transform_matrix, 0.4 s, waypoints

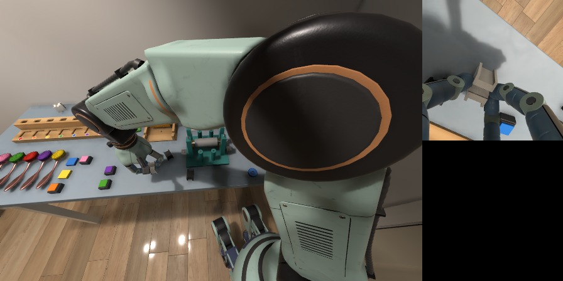R 363 321 58, 0 1 -100, 16 99 1, 14, tips 0 -33 146, 3 2 147, -8 3 147. Base. Camera 77 185 507, 57 -20 -80, -34 -94 0
matrix: -0.987 0.161 -0.002 0.363 0.161 0.987 0.007 0.321 0.003 0.006 -1.000 0.058; gripper: 0.014; thumb: 0.000 -0.033 0.146; index: 0.003 0.002 0.147; middle: -0.008 0.003 0.147
base: 0.000 0.000 0.000

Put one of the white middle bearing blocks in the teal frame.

matrix: -0.987 0.161 -0.004 0.363 0.161 0.987 -0.001 0.314 0.004 -0.002 -1.000 0.185; gripper: 0.001; thumb: 0.000 -0.027 0.145; index: -0.005 -0.003 0.141; middle: 0.001 -0.001 0.142
